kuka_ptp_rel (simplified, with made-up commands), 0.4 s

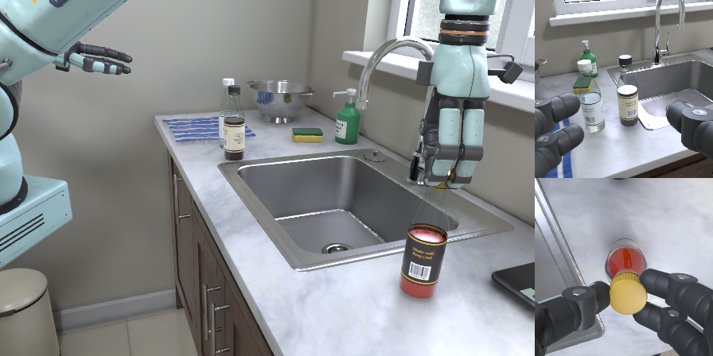R joints 51 28 -38 64 -10 87 57, 216 -863 1108, -1 -1 -100, -98 -22 1, 19, tips 0 -21 175, 15 22 177, -15 19 176. L joints 16 43 32 116 -77 -35 118, 607 -103 1150, 30 -93 -22, -95 -31 0, 73, tips 0 49 177, 15 -47 178, -15 -48 178. Torso joints 589. Camera -421 -767 1335, 90 22 -39, 25 -97 3

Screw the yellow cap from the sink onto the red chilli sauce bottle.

R: PTP_REL {A1 -2.45, A2 3.21, A3 -7.58, A4 -1.42, A5 5.67, A6 2.25, A7 30.35}
R: GRIP(4.2)
L: PTP_REL {A1 -0.17, A2 0.05, A3 0.00, A4 -0.08, A5 0.07, A6 0.15, A7 -0.06}
L: GRIP(74.1)
